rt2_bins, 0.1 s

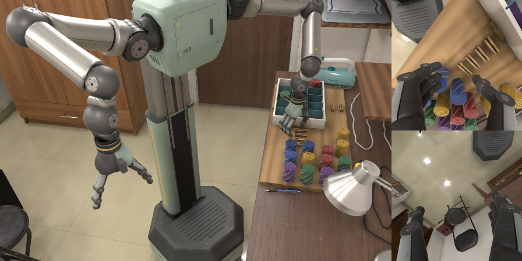R 420 -524 1187, 0 0 -100, 0 100 0, 126, tips 0 -75 145, 23 74 147, 0 74 147, -23 74 147. L 355 331 878, 0 1 -100, 25 97 1, 60, tips 0 40 145, 23 -38 146, 0 -38 146, -23 -38 146. Base. Camera 1081 -758 1880, -63 47 -61, 64 76 -7

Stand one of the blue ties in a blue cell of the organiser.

0 128 128 128 128 128 128 0 128 128 128 128 128 128 128 128 128 128 128 128 134 115 128 128 128 119 133 128 128 128 128 128 128 128 128 128 128 128 128 128 128 128
